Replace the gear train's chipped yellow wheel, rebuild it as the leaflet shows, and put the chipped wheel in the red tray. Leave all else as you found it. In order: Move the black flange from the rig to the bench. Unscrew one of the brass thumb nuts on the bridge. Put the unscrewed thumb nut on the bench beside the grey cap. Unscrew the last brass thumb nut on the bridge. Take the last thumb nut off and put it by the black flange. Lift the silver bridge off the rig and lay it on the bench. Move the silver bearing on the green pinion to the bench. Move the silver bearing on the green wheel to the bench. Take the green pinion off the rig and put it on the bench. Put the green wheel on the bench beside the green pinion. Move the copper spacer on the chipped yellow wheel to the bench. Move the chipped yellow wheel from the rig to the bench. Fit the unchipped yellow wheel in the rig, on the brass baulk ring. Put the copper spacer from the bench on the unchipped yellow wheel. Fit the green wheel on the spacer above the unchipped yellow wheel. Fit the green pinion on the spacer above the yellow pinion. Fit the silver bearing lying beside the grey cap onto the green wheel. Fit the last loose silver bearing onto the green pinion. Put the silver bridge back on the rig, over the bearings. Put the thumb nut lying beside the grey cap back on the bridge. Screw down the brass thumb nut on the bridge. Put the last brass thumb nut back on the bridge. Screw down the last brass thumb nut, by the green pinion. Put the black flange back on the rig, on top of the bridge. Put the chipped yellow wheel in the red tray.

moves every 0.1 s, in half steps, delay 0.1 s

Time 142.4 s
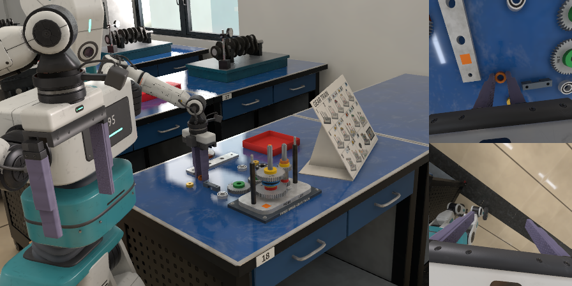C520 R448586419500600500466500406128e377545414 L479682661500600500568500426026e411581665

L502468498e491500496
L503444496e481496494
L507424493e483492494
L523418478
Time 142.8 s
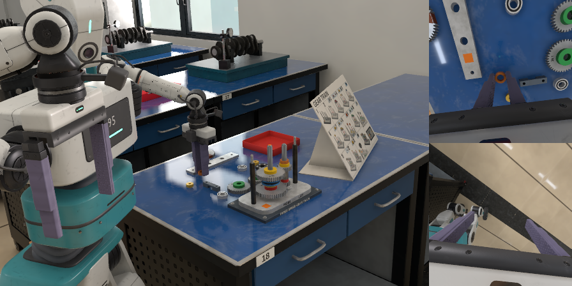C520 R448586420500600500466500406128e377545414 L479673660501600500568500426026e408580663

L540422461500500502500
L554432446
L561442439e568506516
L566446436e581512514
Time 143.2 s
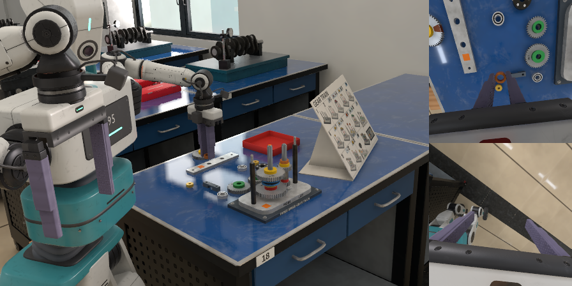C520 R448586419500600500466500406128e377545414 L487658653500600500568500426026e414578665

L566446436e585514511
L566446436e591516506
L566448438
L564448435
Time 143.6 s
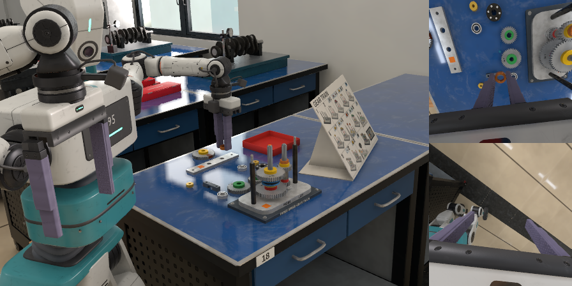C520 R448586420500600500466500406128e377545414 L504644637500600500568500426026e438582668

L564448435
L566450436
L568456434
L571468433
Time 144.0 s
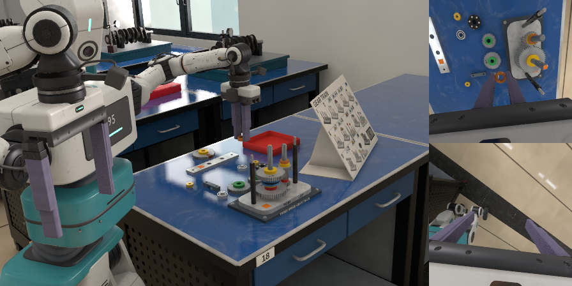C520 R448586419500600500466500406128e377545414 L518633623499600500568500426026e462586663

L569480432
L559494442
L543508458
L525520477
